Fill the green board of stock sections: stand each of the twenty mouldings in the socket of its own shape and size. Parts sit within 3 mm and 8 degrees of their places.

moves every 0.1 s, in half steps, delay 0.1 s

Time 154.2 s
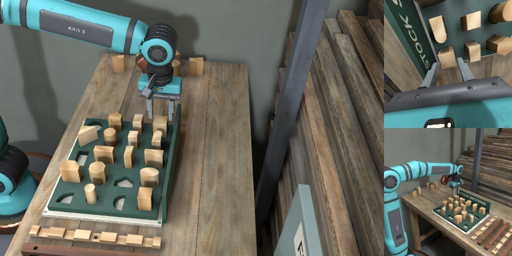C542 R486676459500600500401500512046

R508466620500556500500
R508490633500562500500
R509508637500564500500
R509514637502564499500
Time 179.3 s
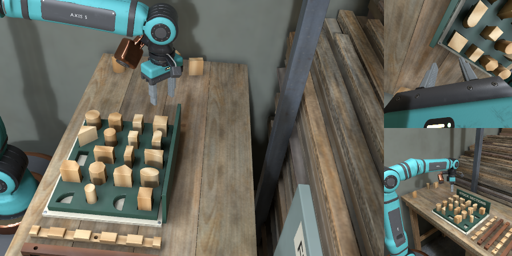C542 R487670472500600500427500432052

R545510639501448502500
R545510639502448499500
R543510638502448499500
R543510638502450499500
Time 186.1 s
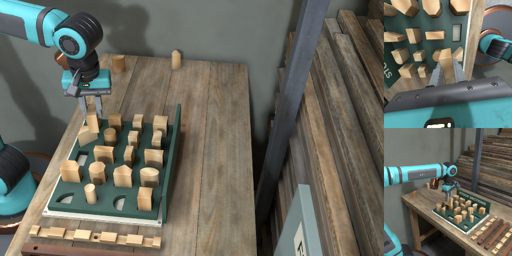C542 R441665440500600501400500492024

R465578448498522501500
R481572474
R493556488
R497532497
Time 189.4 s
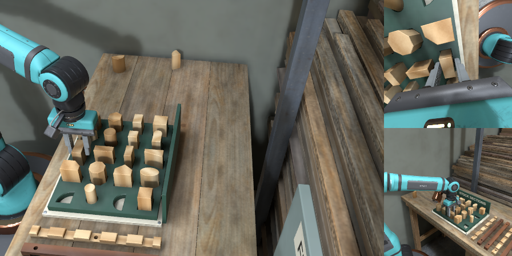C542 R434685429500600500400500508033

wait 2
R498480501
R499460506502498499500
R501436523502490499500
R501426546500478500500
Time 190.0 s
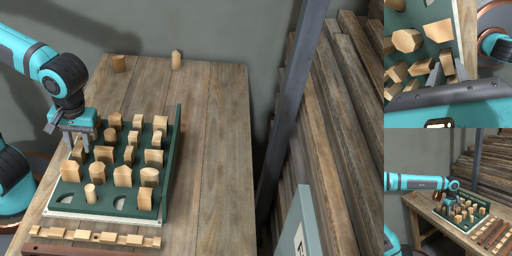C542 R434682430500600500400500508033

R504434580499460498500
R505452607499448498500
R508476626500438500500
R508492633500436500500
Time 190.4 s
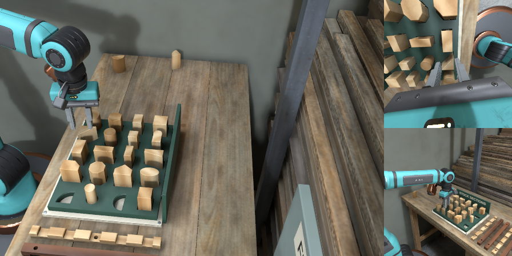C542 R435672443500600500401500485033

R510502635503434500500
R508506636503434500500
R510506635503432500500
R508506636502432499500
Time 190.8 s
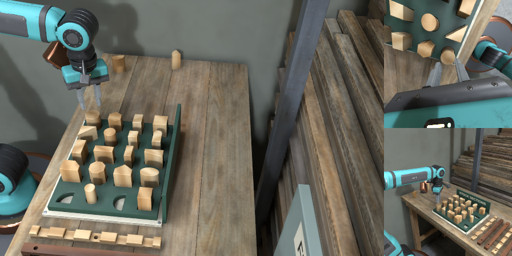C542 R437672465500600499413500450033

R508506636502432499500
R508506636503434500500
R509506637503434500500
R511506636503432500500
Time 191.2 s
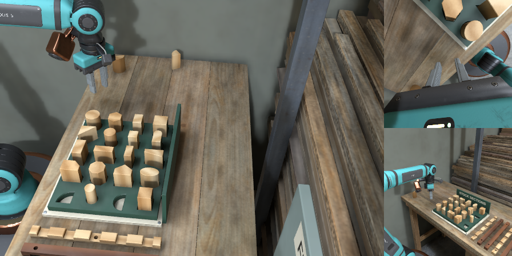C542 R438673487500600499438500421033

R509506637503432500500
R508506636503432500500
R508508636501434502500
R509508637502434499500
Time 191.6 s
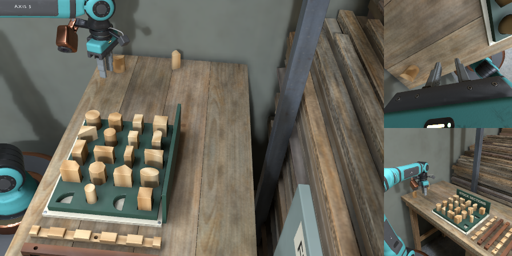C542 R440674509500600500472500404033

R509508637502434499500
R508508633502434499500
R508512623501440502500
R507518606501448502500
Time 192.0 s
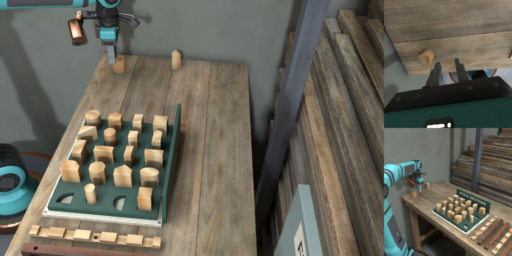C542 R442675531501600500510499400033

R504520577501462502500
R502520550502474499500
R500514526
hold
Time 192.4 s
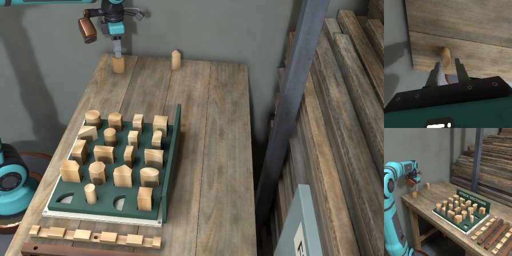C542 R443679544500600500531499405033

hold
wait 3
R497498497
R499498496
hold
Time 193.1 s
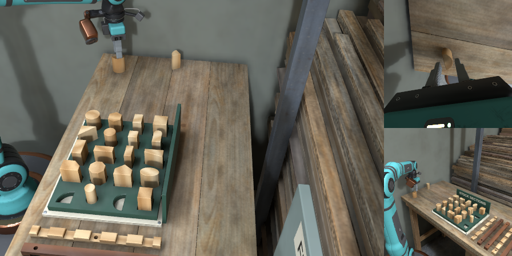C542 R443679545501600500532500405033

hold
hold
R497516500501498502500
R497532500
R497542500
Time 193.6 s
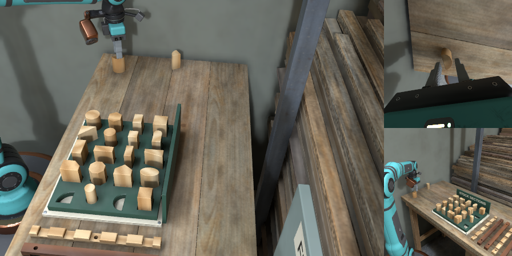C542 R443680544500600500532500405033

R500536500500498500500
R499524498
R499516498
R499508498
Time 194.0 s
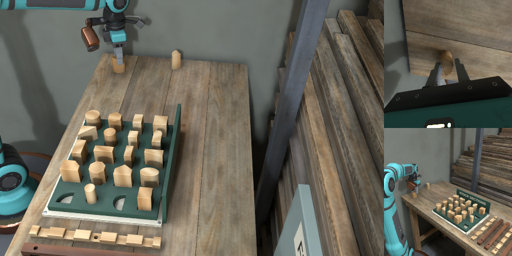C542 R443686545500600500534500406033

hold
hold
hold
R497498500500500500467
hold
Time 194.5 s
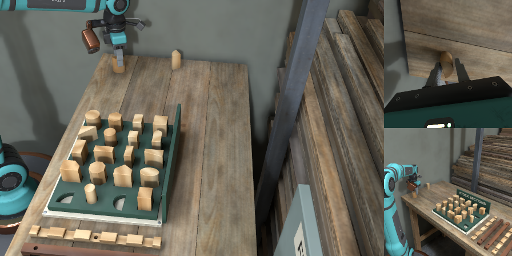C542 R444688545500600500534500406033

hold
hold
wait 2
R499478498
R499456493500502500500
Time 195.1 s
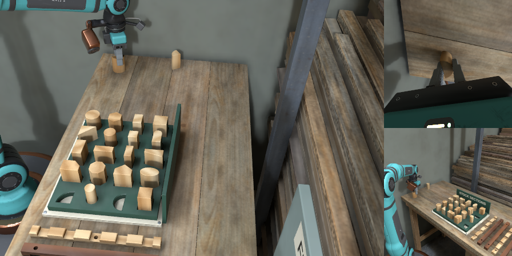C542 R443688545500600500534500406022

R501434473500510500500
R505426447500520500500
R510432411500532500500
R514446388500542500500
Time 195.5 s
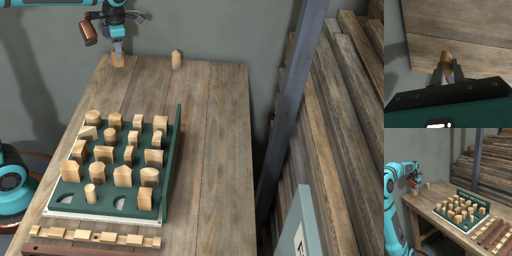C542 R444678540500600500527501404022

R516466371499548498500
R516476365499552498500
R516482362499552498500
R518484361497552500500
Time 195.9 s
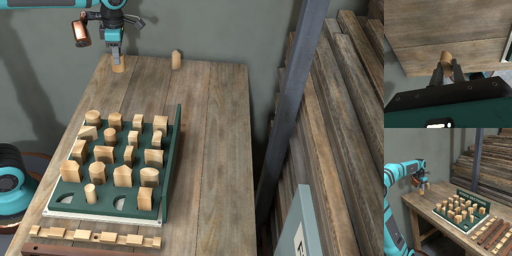C542 R447672519500600501501501400022

R518484361497552500500
R518484361497552500500
R518484361497552500500
R518486361497552500500
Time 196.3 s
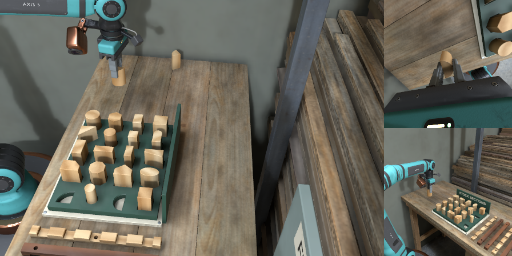C542 R450669497500600501471501404022

R519486363497552500500
R519486363499552498500
R518484361499552498500
R518484361498552501500
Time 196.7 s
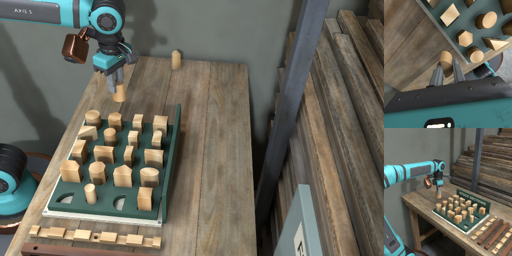C542 R453667474500600501445501417022

R516484362498552501500
R518486361498552501500
R518486361497552500500
R518486361497552500500
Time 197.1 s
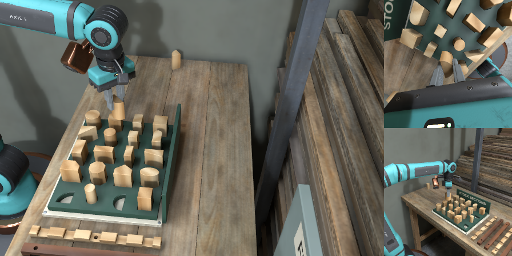C542 R456665451500600502423501437022

R518484361497552500500
R518484361497552500500
R516484362497552500500
R518486364498552501500
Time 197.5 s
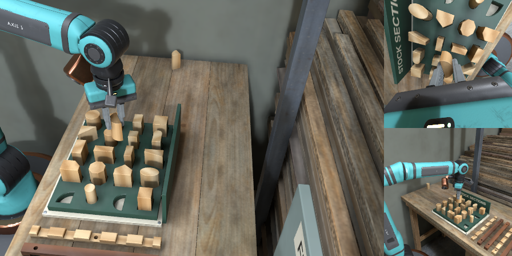C542 R459662429500600501407501462022

R519492363498552501500
R518504364498552501500
R518532374497548500500
R514558390497542500500
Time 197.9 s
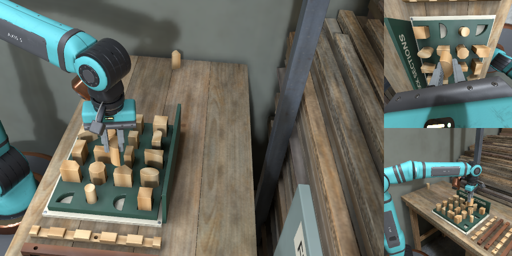C542 R462662406500600501400500491022

R509582423497530500500
R505588452
R502574480499508498500
R501556494
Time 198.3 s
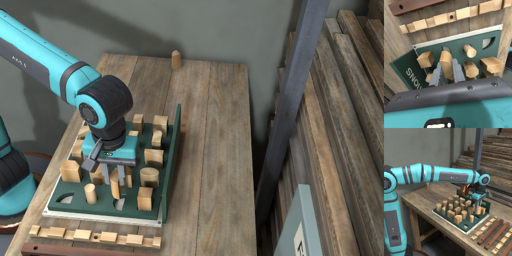C542 R463675393500600500400500507022

R500530500
R498514501
hold
hold
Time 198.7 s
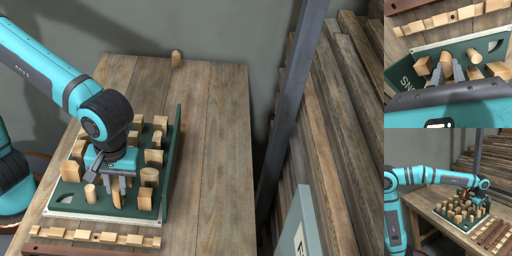C542 R464680393500600500400500508022

hold
hold
hold
R498496504
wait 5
R498500501
R500504503
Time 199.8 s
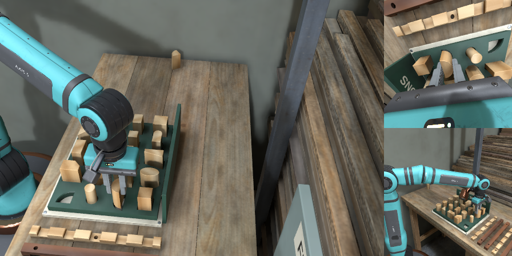C542 R464680393500600500400500508022

R500508503
R498510501
R498512501
R498512501
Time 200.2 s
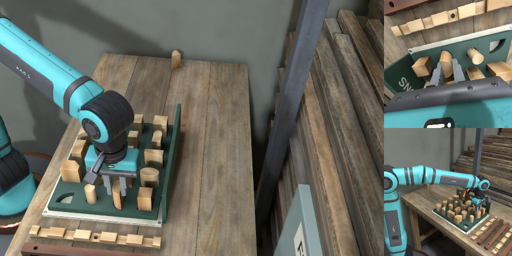C542 R464682393500600500400500508022

R497512503
R497512503
R497512503
R498510501
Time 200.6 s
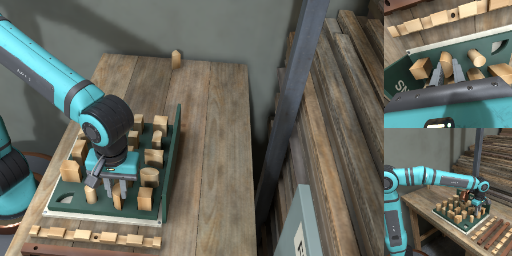C542 R464684393500600500400500508022

hold
hold
R498498501
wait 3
R498498501500500500520
hold
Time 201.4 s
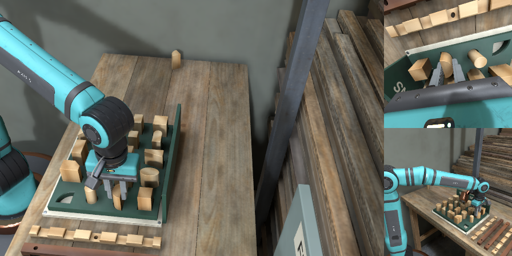C542 R464685393500600500400500508022

hold
hold
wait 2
R497478503
R498456507500502500500
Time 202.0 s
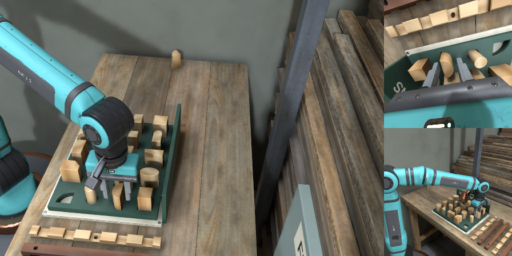C542 R464685393500600500400500508042

R503432526498514501500
R506422552496530501500
R515432584494550502500
R517452613491564502500
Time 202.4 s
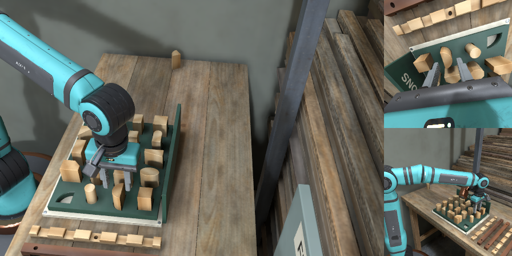C542 R464677396500600500401500515042

R520476628491574505500
R522492634491578505500
R521500636491578505500
R522504637494578505500
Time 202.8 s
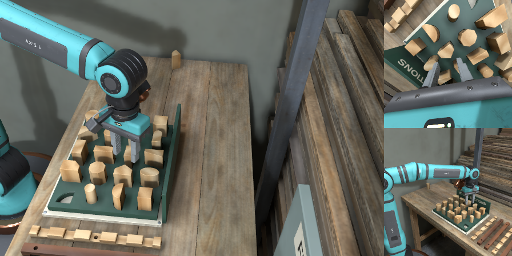C542 R468671415496600495414499552042

R521504638494578505500
R522504637495578507500
R522504637496578508500
R522504637498580510500
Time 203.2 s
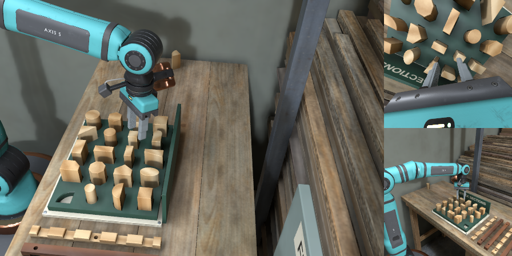C542 R472672438490599493445500584042

R521504638499580511500
R522502637499580511500
R521502638500578510500
R522504637502578509500
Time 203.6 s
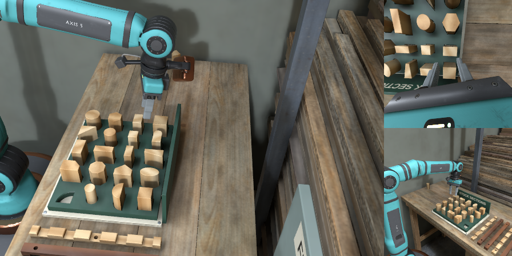C542 R476672460482598498488500599042

R522504637503580510500
R522502637505580509500
R523504639506580511500
R522504640508580509500
